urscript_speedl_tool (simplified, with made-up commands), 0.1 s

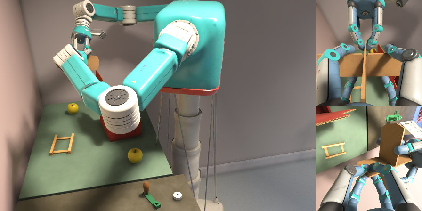R -317 340 1083, -1 74 -68, -58 -56 -60, 1, tips 0 -7 122, 7 0 122, 0 8 122, -7 0 123. L -304 343 1028, -12 35 93, 74 -58 32, 78, tips 0 46 123, 44 0 123, 0 -45 123, -45 0 123. Base. Camera 733, 0 46 89, 100 0 0

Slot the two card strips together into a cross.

right: speedl(in_tool([0.000, 0.000, 0.000, 0.00, 0.00, 0.00]), a=5)
right: rq_move(255)
right: set_thumb([0.000, 0.000, 0.000])
right: set_index([0.000, 0.000, 0.000])
right: set_middle([0.000, 0.000, 0.000])
right: set_ring([0.000, 0.000, 0.000])
left: speedl(in_tool([0.008, 0.006, -0.005, 0.00, 0.00, 0.00]), a=5)
left: rq_move(128)
left: set_thumb([0.000, 0.000, 0.000])
left: set_index([0.000, 0.000, 0.000])
left: set_middle([0.000, 0.000, 0.000])
left: set_ring([0.000, 0.000, 0.000])
set_base([0.000, 0.000, 0.00])
